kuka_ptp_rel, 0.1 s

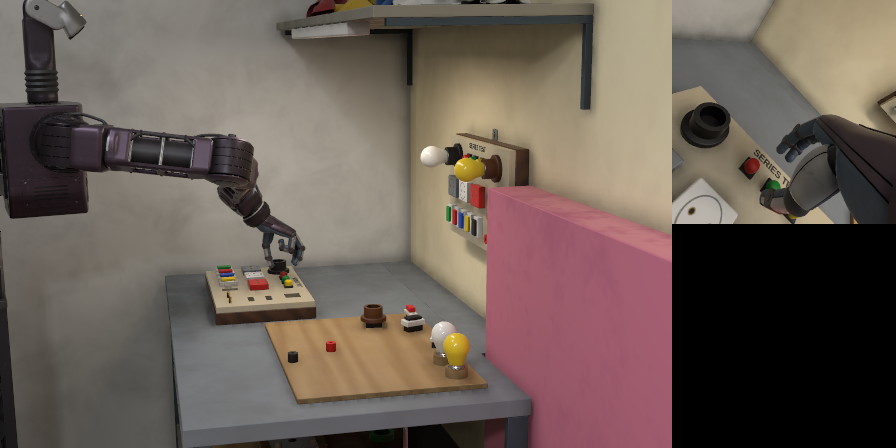R joints 84 27 -109 102 38 -70 97, 544 -40 84, 5 0 -100, 100 -8 5, 40, tips 13 14 105, 20 67 105, 5 66 105, -8 34 49, -18 34 45. Torso joints 717. Base. Camera -164 -2042 564, 38 91 -18, 92 -39 -2

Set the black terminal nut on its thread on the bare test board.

PTP_REL {A1 1.28, A2 3.00, A3 -1.98, A4 2.77, A5 -0.30, A6 -0.52, A7 2.37}
GRIP(45.2)
SET_ring({ring_x 0.3, ring_y 1.0, ring_z 2.5})
